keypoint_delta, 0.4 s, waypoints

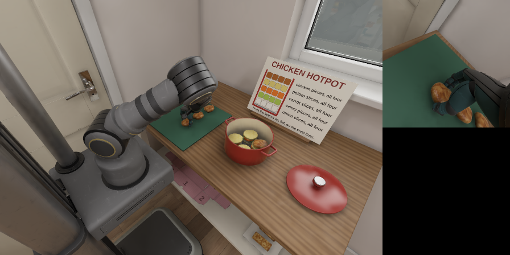R -44 601 710, 0 100 0, -53 0 85, 39, tips 13 13 105, 17 64 105, 3 65 105. Base. Camera 625, -3 67 74, 100 4 0

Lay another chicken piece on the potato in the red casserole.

R521440486488500510512500490t500506499i500497500m500496499 B500500500
